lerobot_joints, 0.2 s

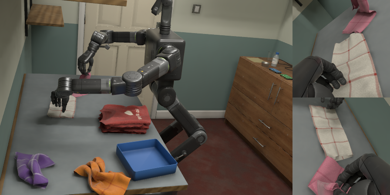R joints 80 36 -74 114 64 -76 39, 446 -52 123, -8 -6 -99, 78 61 -10, 0, tips 17 42 122, 21 57 125, 4 57 124, -12 54 122, -28 55 110. L joints 75 42 -74 51 124 -73 -81, 585 273 50, 3 -17 -99, -19 97 -17, 31, tips 15 -24 125, 21 -70 125, 4 -71 125, -12 -70 122, -28 -73 109. Torso joints 273. Base. Camera 586 1742 784, -26 -88 -40, -96 23 13
{"right_j1.pos": 79.6, "right_j2.pos": 36.2, "right_j3.pos": -74.4, "right_j4.pos": 114.4, "right_j5.pos": 63.8, "right_j6.pos": -76.3, "right_j7.pos": 38.6, "right_grip.pos": 0, "right_thumb_x.pos": 16.5, "right_thumb_y.pos": 41.9, "right_thumb_z.pos": 122.0, "right_index_x.pos": 20.6, "right_index_y.pos": 57.1, "right_index_z.pos": 124.7, "right_middle_x.pos": 3.6, "right_middle_y.pos": 57.1, "right_middle_z.pos": 124.4, "right_ring_x.pos": -12.1, "right_ring_y.pos": 53.6, "right_ring_z.pos": 121.6, "right_little_x.pos": -27.7, "right_little_y.pos": 55.5, "right_little_z.pos": 109.5, "left_j1.pos": 75.5, "left_j2.pos": 42.2, "left_j3.pos": -74.4, "left_j4.pos": 51.0, "left_j5.pos": 124.0, "left_j6.pos": -72.9, "left_j7.pos": -81.1, "left_grip.pos": 32, "left_thumb_x.pos": 14.9, "left_thumb_y.pos": -24.4, "left_thumb_z.pos": 124.6, "left_index_x.pos": 21.0, "left_index_y.pos": -70.3, "left_index_z.pos": 125.2, "left_middle_x.pos": 4.1, "left_middle_y.pos": -70.6, "left_middle_z.pos": 124.8, "left_ring_x.pos": -12.4, "left_ring_y.pos": -69.8, "left_ring_z.pos": 122.0, "left_little_x.pos": -27.7, "left_little_y.pos": -72.9, "left_little_z.pos": 109.4, "t1.pos": 273.5, "forward.pos": 0.0, "left.pos": 0.0, "turn_left.pos": 0.0}

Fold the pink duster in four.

{"right_j1.pos": 78.6, "right_j2.pos": 38.5, "right_j3.pos": -74.1, "right_j4.pos": 117.5, "right_j5.pos": 63.5, "right_j6.pos": -75.6, "right_j7.pos": 38.9, "right_grip.pos": 0, "right_thumb_x.pos": 16.5, "right_thumb_y.pos": 48.5, "right_thumb_z.pos": 119.7, "right_index_x.pos": 20.4, "right_index_y.pos": 51.3, "right_index_z.pos": 122.7, "right_middle_x.pos": 3.8, "right_middle_y.pos": 54.5, "right_middle_z.pos": 123.3, "right_ring_x.pos": -12.1, "right_ring_y.pos": 53.5, "right_ring_z.pos": 121.6, "right_little_x.pos": -27.5, "right_little_y.pos": 56.1, "right_little_z.pos": 109.5, "left_j1.pos": 76.8, "left_j2.pos": 44.7, "left_j3.pos": -77.0, "left_j4.pos": 59.8, "left_j5.pos": 123.1, "left_j6.pos": -67.8, "left_j7.pos": -74.4, "left_grip.pos": 25, "left_thumb_x.pos": 14.9, "left_thumb_y.pos": -29.4, "left_thumb_z.pos": 124.6, "left_index_x.pos": 21.0, "left_index_y.pos": -66.3, "left_index_z.pos": 125.2, "left_middle_x.pos": 4.1, "left_middle_y.pos": -66.6, "left_middle_z.pos": 124.8, "left_ring_x.pos": -12.5, "left_ring_y.pos": -63.8, "left_ring_z.pos": 122.0, "left_little_x.pos": -27.7, "left_little_y.pos": -67.9, "left_little_z.pos": 109.4, "t1.pos": 275.2, "forward.pos": 0.0, "left.pos": 0.2, "turn_left.pos": 0.0}
